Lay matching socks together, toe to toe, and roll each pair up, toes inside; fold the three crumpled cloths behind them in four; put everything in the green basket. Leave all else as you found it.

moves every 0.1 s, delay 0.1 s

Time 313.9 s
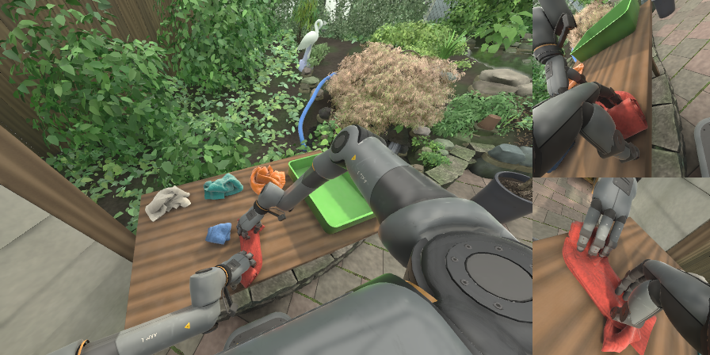C547 R487676338500600500413500451022t517528624i525566625m506566625r486566621e553558331 L482676296500600499442499419076t517499624i528406624m506406624r483408621e397598232

Lt500491501i500506501m500503501r500505500
Lt500499500i500503500m500501500r500502500
Lt500494500i500506500m500503500r500504500
Lt500503499i500501500r500498500
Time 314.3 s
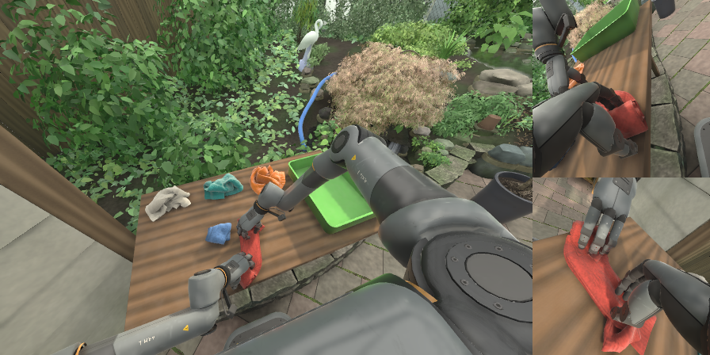C547 R487676338500600500413500451022t517528624i525566625m506566625r486566621e553558331 L481676296500600499442499419067t517493624i527411624m506408624r484413621e396598231

Ri500500501 Li500499500
Lt500504500
Rt500500499 L499501500m500502500
Lr500499500
L500501500i500499501
Ri500500499 L500501500500500500500m500503501
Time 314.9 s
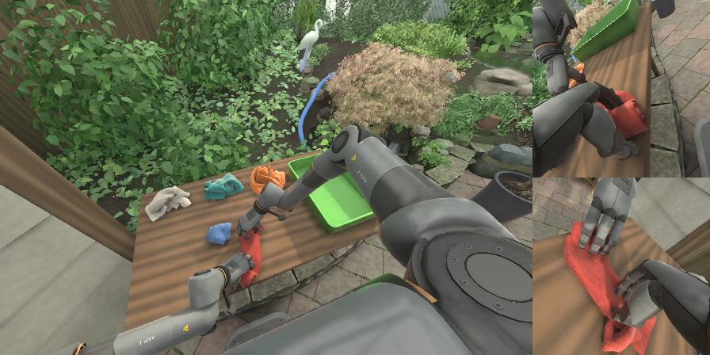C547 R487677338500600500413500451022t517528623i525566625m506566625r486566621e554558331 L481676296500600499442499419070t517496624i527411624m506409624r484411621e396598231

Rm500499500
Rt500500501
Rt500499501r500499500
Rt501504500i500497500r501494500
Rt501509498i499494499m500497499 Li500500499
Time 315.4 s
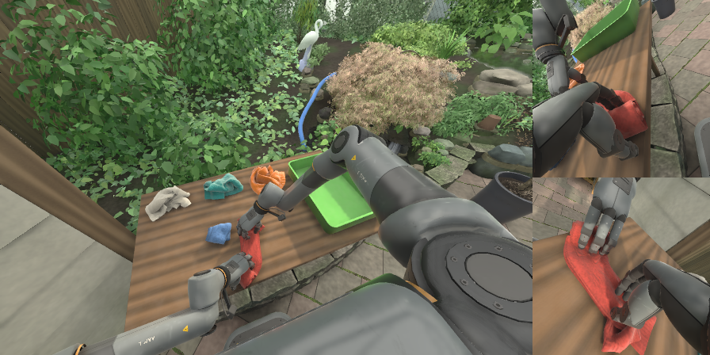C547 R487677338500600500413500451022t517527623i525566624m506566624r486566621e554558331 L481676296500600500442500419070t517496624i527410625m506410625r484411621e396598230

R501500500 L500500500i500501500
R501496500500501500500t500503499i500498499m500499499r500501500 L501498500500500500500t500497500i500499500m500501499r500504500
R501492500500502500500t500494501i500505501m500504501r499506500 L501496500501501499500t500499500i500501500r500501500
R502488500500503500500t499491502i501508501m500505501r499508500 L502493499502501499500t500497500r500504500
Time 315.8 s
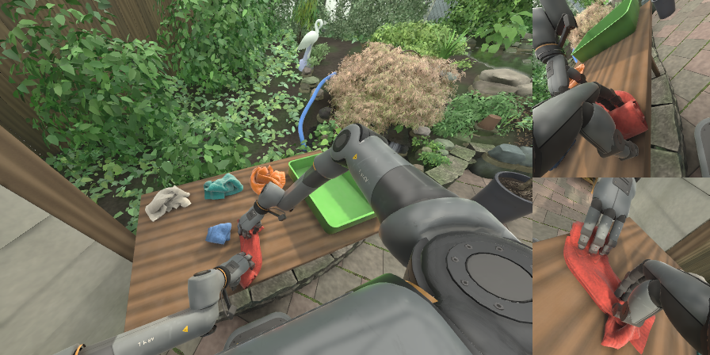C547 R487675338500600500412500452012t517534622i525561624m506563624r486561621e554557330 L482676295500600500441500419068t517495624i527410625m506411625r484412621e396598230

R503485500500504500500t499491501i501507501m500506501r499507500 L503492499502501498500t500500499i500499500m500501500r500499500
R503484500500505500500i500505500r500505500 L502492498502501498500t500499500i500499500r500501500
R504485500500506500500t500496500m500503500r500503500 L501494498503501498500t500494500i500503500m500503500r500504500
R508485501500508500500t500497500i500502500m500502500r500503500 L499496496504502498500t500497500i500503499m500504500r500502500
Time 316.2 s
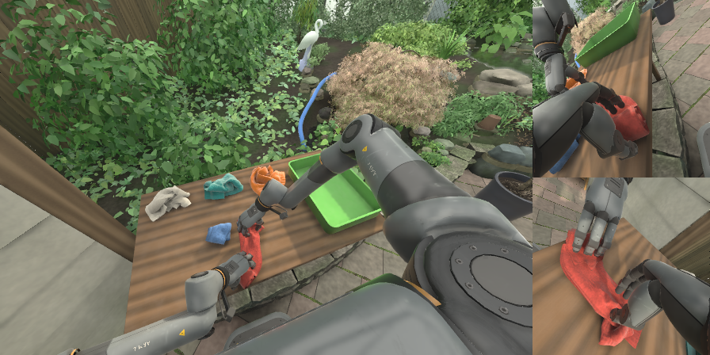C547 R488669338500600500409500458029t516524623i526569625m506570625r485570621e558552331 L483672295503600503440504420066t517494623i527410625m506412624r484413621e395597228

R513484502499510500500t500496500i500503500m500503500r500503500 L498497494504503497500t500495500i500504500m500505500r500505500
R520484503499512500500 L497497492505504496500i500504500m500505500
R526484504500515500500t500497500i500503500m500503500r500503500 L497497491505504496500t500496500i499506500m500505500r500505500
R530484505500517500500i500502500 L498498493504503496500t500496500m500505500r500504500
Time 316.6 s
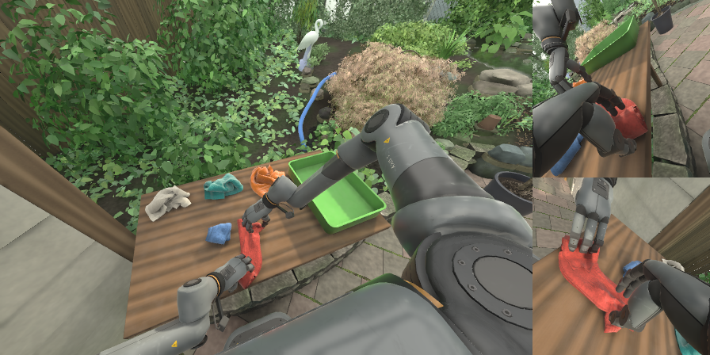C547 R495662339500600500404500474035t516521623i526572625m506573625r485573621e568547330 L482671293508599510437513424056t517489624i527416625m506417624r484418621e394596223

R532485505500518500500t500497500i500503500m500503500r500503500 L498500495503502497500t500496500i500505500m500505500r500504500
R533486506500519500500 L499502498t499500500i500501500m500500501
R532488506500519500500t500497500i500503500m500503500r500503500 L499504500t500495500i500503500m500501500r500503500
R530491504500518500500 L500506500t500497500i500503500m500502500
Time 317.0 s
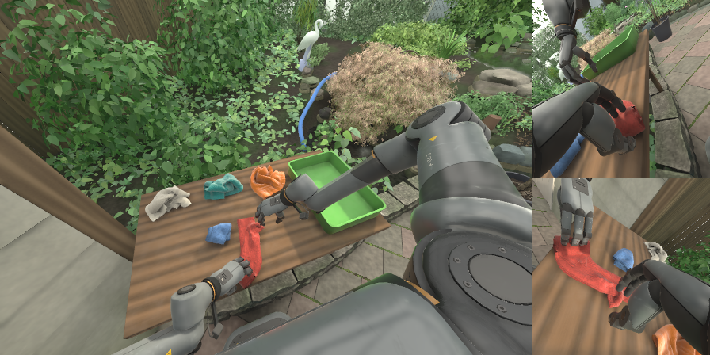C547 R509656342500600500400500502041t516518623i526575625m506576625r485576621e586542323 L481671291512598513435518426048t517486624i527420625m506421625r485422621e393595218

R527493502500517500500 L500508500501500499500i500502500m500502500r500504500
R524495501500517500500 L501508500t499500500m500501500r500501500
R523496501500518500500 L500508500t499500500r500503500
R523497501500519500500 L500507501t500495500i500503500m500502500r500503500
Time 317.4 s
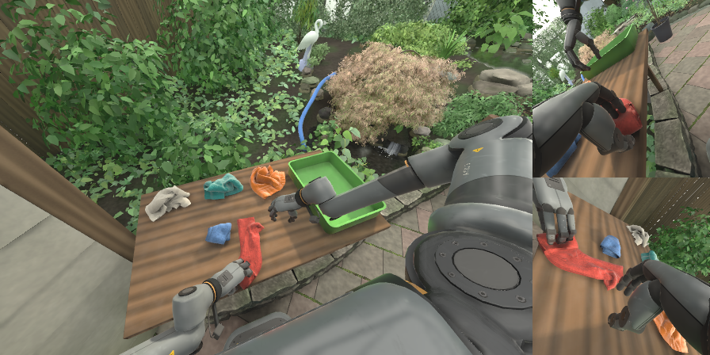C547 R521653343500600500404500528044t516517623i526577625m506577625r485578621e601543312 L481674291513598514436519426043t517483624i526423625m506423625r485425621e395597216

R523498500500519500500 L500506501t500497500i500504500m500503500r500501500
R522498499500518500500 Lt501495500i500503500m500502500r500503500
R521498499500517500500 Lt501500500i500501500m500501500r500499500
R519498499500516500500 Lt500501500i500501500m500501500
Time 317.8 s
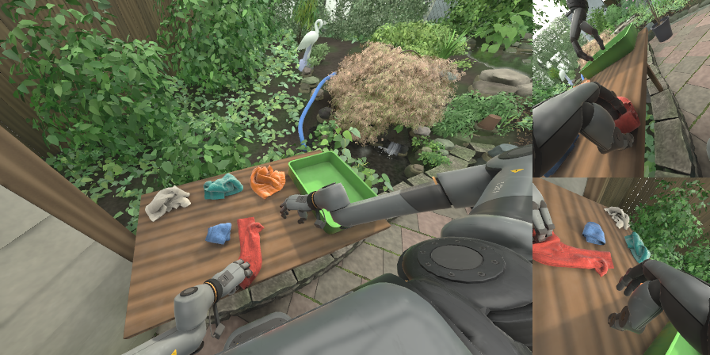C547 R531652343500600500416500554044t516517623i526577625m506577625r485578621e611547300 L481676292513598514436519426037t517479624i526426625m506425625r485428621e396598216

R517498499500515500500
R514499499500513500500 Lm500502500r500499500
R510500500500509500500 Li500501500
R504500500500504500500
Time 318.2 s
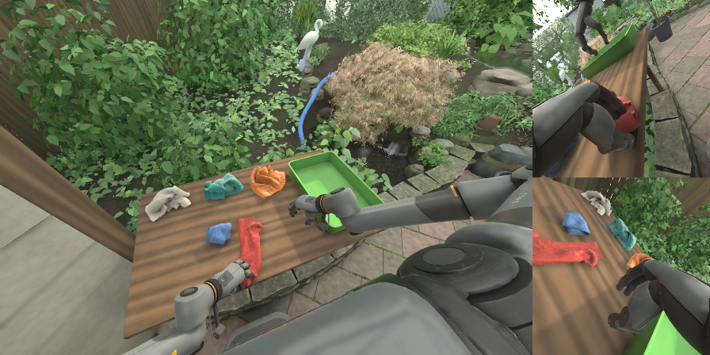C547 R538651342500600500429500570044t516517623i526577625m506577625r485578621e616547293 L481676292513598514436519426038t517480624i526426625m506426625r485426621e396598216

R501500500 Li500501500r500499499
hold
hold
Lt500499500r500504500
L501500501501500499500t500495499i500503499r501507501
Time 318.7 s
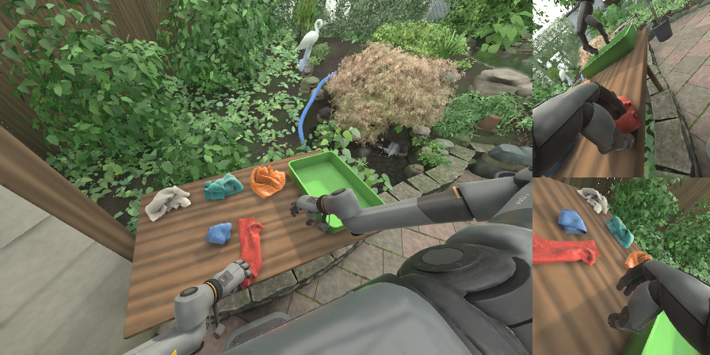C547 R538651342500600500430500572044t516517623i526577625m506578625r485578621e617547292 L481676291513598514436519426037t517480624i526427625m506426625r485426620e396598216

L502500502t500498500i500502500m500502500r500501501
L502501502502500499500t500496500i500505500m500505500r500504500
L501501502t500497500m500505500r500504500
L502500502t500496500i500504500m500505500
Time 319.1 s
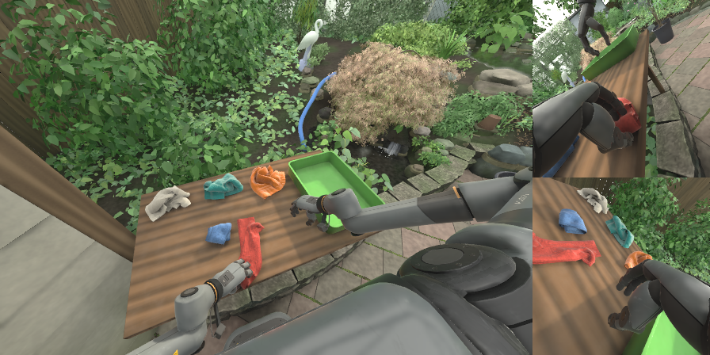C547 R538651342500600500430500572044t516517623i526577625m506577625r485578621e617547292 L482676292514598516436522426031t517477623i526430625m506430625r485430621e397599215

L502499503498500501500t500496500i500504500m500505500r500503500
L502499503495500503500i500505500m500505500r500503500
L503498504492499506500t500497500e491491535
L503498504489499509500t500497500i500502500m500501500r500505500e493489544
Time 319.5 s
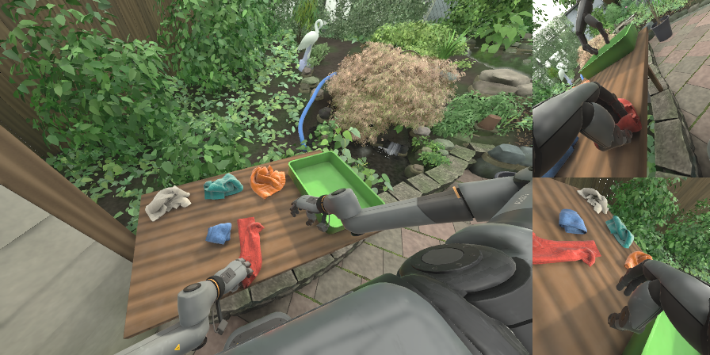C547 R538651342500600500430500572044t516517623i526577625m506578625r485578621e617547292 L483676293511599512435516425021t517473623i525435625m506435625r486435621e396599219

L503498504487500511500t501490498i500505499m500503499r500505500
L503498503487501512500t501483495i499509497m500505498r500505500
L502498502488501511500t501483495i499509497m500506498r500504500
L502497501489500509500i499507498m500505499r500503500
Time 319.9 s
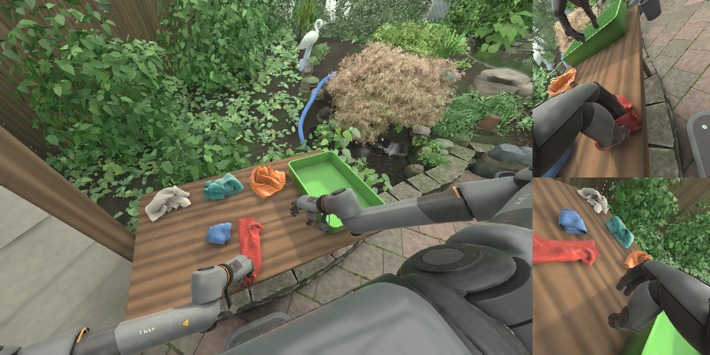C547 R538651342500600500430500572044t516517623i526577625m506578625r485578621e616547292 L484675294495600494435492425006t517462621i525441623m506439623r486440621e395594237

L502498501491500507500
L502499501493500506500t501491497i499507498m500504499r500502500
L502499502494500505500t501490496m500504499r500502500
L501498502495500504500t501489496i499507498m500504499r500502500
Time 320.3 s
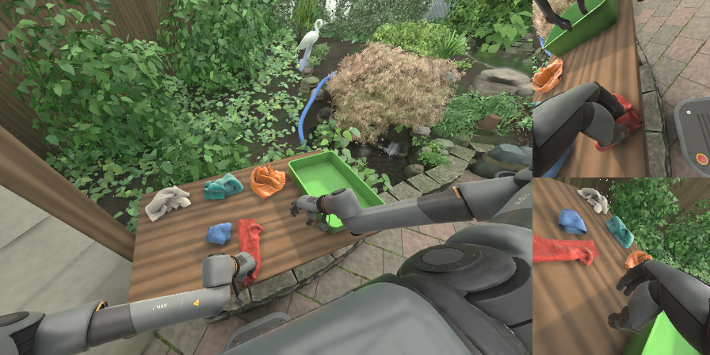C547 R538651342500600500430500572044t516517623i526577625m506577625r485578621e617547292 L484674294484597482436476427004t517462622i525442623m506441623r487443621e398592248

L501498501496500503500m500504499r500502500
L501499500497500502500i499508498
Lt501488496m500504499
Lm500504499r500501500
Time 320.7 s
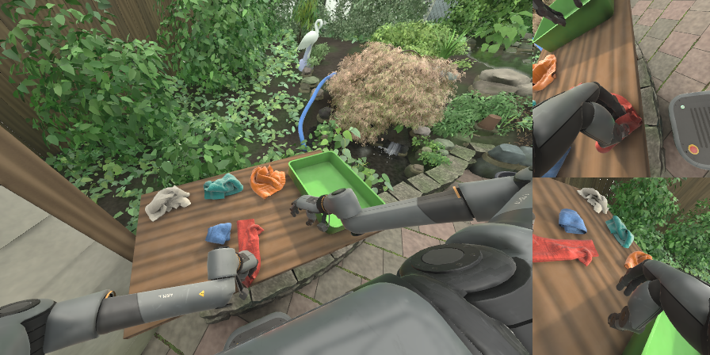C547 R538651342500600500430500572044t516517623i526577625m506578625r485578621e617547292 L484674294480595476438469428004t517462622i524442624m506442624r487444621e400592253

Lr500502500
Lt502487495i499508497m500505498
Li499509497
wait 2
L501499501497497503500t501486495
L502497503494495505500e509498515
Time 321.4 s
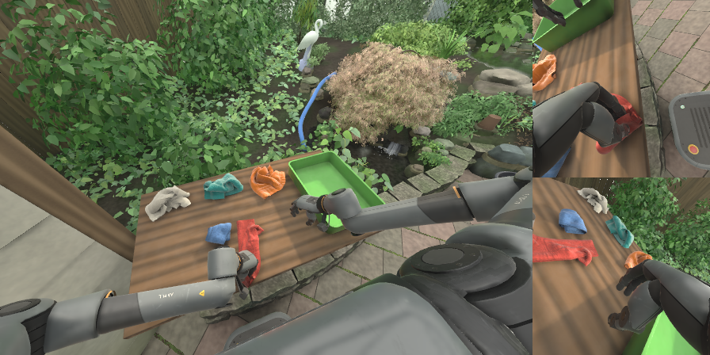C547 R538651342500600500430500572044t516517623i526577625m506578625r485578621e617547292 L484674294480595476438469428004t517462622i524443624m506442624r487446621e400592253

L503495506491493507500
L504495507490491508500r500501499
L505494506488490508500
L504494506487489508500
